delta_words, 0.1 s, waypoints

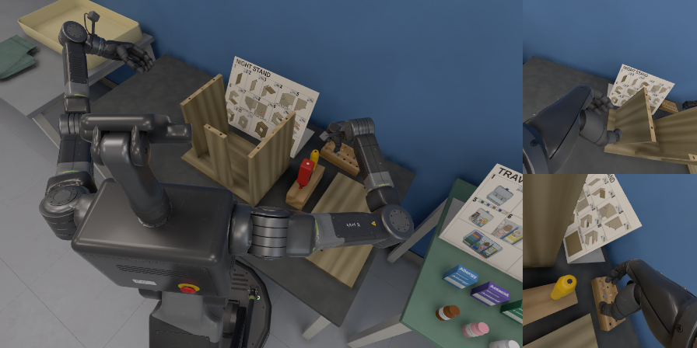R 272 862 724, 4 100 2, -19 -1 98, 42, tips 15 20 124, 23 74 125, 6 79 125, -10 40 66, -21 39 60. L -408 654 905, 72 58 -37, -27 -25 -93, 44, tips 15 -17 124, 21 -77 126, 4 -76 125, -13 -77 122, -28 -79 109. Base. Camera 1050, 0 83 56, 100 0 0

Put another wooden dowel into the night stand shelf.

R right 11 down 45 away 44 tipnear 1 cw 3 tipleft 2 close 17t500508500i500489500m500488500r500500500l500500500 L right 0 tipaway 0t500500500i500500499m500500500r500498500l500500500 B500500501
